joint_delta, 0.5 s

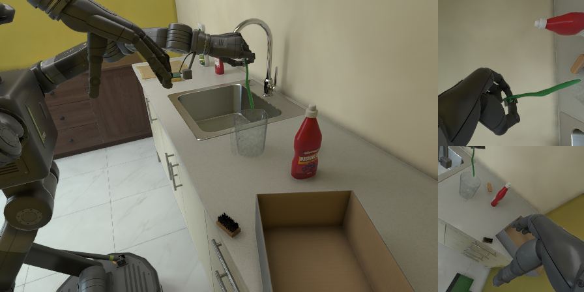R joints 20 124 17 100 122 -81 18, 331 -402 395, 0 0 -100, 100 0 0, 96, tips 15 -12 123, 21 106 124, 4 106 125, -13 107 122, -28 104 102. L joints 111 -6 -99 50 -131 47 -164, 704 -102 307, 75 31 -58, -56 77 -31, 4, tips 18 -33 107, 19 -58 108, 7 -45 65, -10 -43 57, -21 -41 52. Torso joints 333. Camera 314 -876 541, 29 80 -53, 93 -37 -6

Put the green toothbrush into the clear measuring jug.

R499501501498501499499500 L417489483518403510538497t500499499i500503499m500500501r500501501l501500501 T499
